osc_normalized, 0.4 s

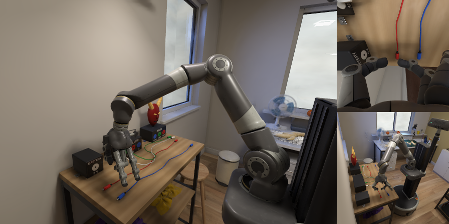R 610 207 935, 14 12 -98, -97 19 -12, 23, tips 0 -24 158, 30 125 157, 0 22 160, -30 124 157. Base. Camera 128 614 1342, 47 -85 -25, -87 -50 5

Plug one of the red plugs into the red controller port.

[-0.042, 0.176, -0.133, -0.021, 0.248, 0.319, 0.70, 0.000, 0.000, 0.000, 0.000, 0.000, 0.000, 0.000, 0.000, 0.000, 0.000, 0.000, 0.000, 0.000, 0.000, 0.000]
